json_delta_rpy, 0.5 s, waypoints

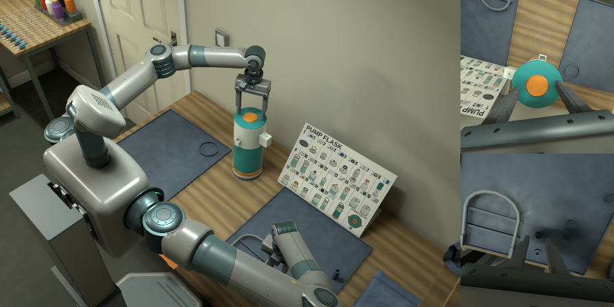R 379 -428 69, 0 0 -100, 13 -99 0, 38. L 706 6 342, -1 0 -100, -40 92 0, 90. Base. Camera -221 -744 1393, 50 46 -73, 69 -72 1

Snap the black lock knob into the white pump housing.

{"right": {"position": {"x": -0.2, "y": 0.0, "z": -0.3}}, "left": {"position": {"x": -1.1, "y": -0.2, "z": -14.7}, "rotation": {"roll": 0.2, "pitch": -0.4, "yaw": 25.9}}}
